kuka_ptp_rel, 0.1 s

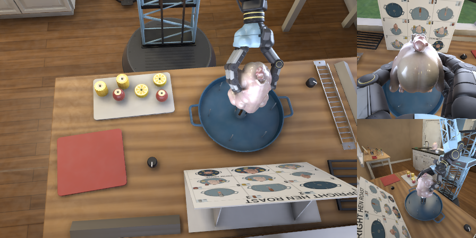R joints 7 36 41 134 45 -55 55, 690 210 195, 82 -1 -57, -1 -100 1, 92, tips 0 -59 175, 30 53 178, 0 56 179, -30 49 178. Torso joints 563. Camera 1119 -74 949, -40 6 -92, 8 100 3

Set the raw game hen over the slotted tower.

PTP_REL {A1 -0.09, A2 0.71, A3 -0.22, A4 0.08, A5 -0.83, A6 -0.51, A7 0.36}
GRIP(77.3)
